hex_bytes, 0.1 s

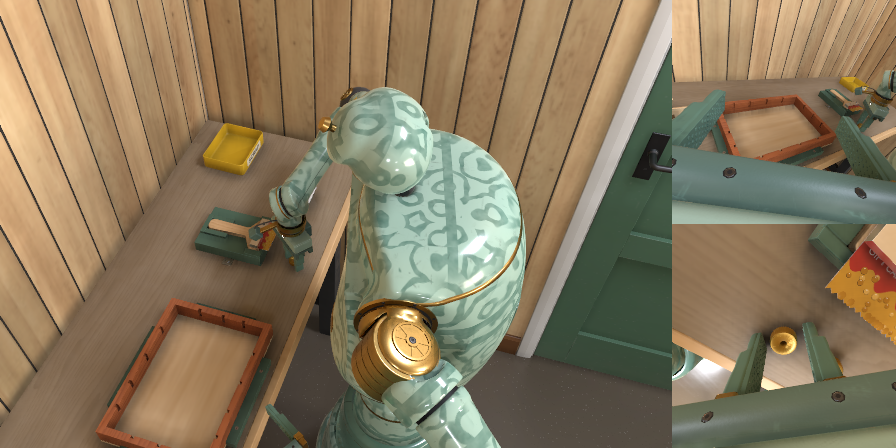R -94 1274 997, 1 100 1, -53 0 84, 38. L -143 1010 439, -63 15 77, 77 -3 64, 110. Base. Camera 2138, 0 75 66, 100 -1 0

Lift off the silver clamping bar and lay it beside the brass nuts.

8008017B9800800800A85800800800800800800000800800800
